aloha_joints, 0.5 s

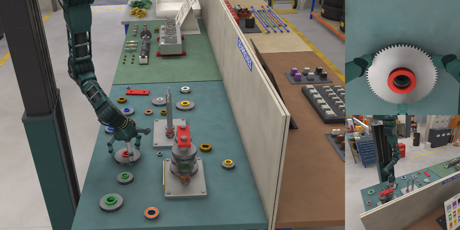R joints 68 -25 103 37 -94 68, 183 -82 19, -1 0 -100, -75 -66 0, 97, tips 0 -57 152, 49 28 152, -50 29 152. Torso joints 827. Base. Camera 201 -1336 914, 12 86 -50, 99 -16 -4
[1.190, -0.429, 1.800, 0.646, -1.634, 1.182, 0.66, 0.000, -0.057, 0.152, 0.049, 0.028, 0.152, -0.050, 0.029, 0.152, 0.827, 0.000, 0.000, 0.000]

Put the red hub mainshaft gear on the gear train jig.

[0.852, -0.402, 2.214, 0.720, -1.808, 1.682, 0.56, 0.000, -0.015, 0.143, -0.001, -0.001, 0.133, 0.002, -0.001, 0.132, 0.828, 0.000, 0.000, 0.001]
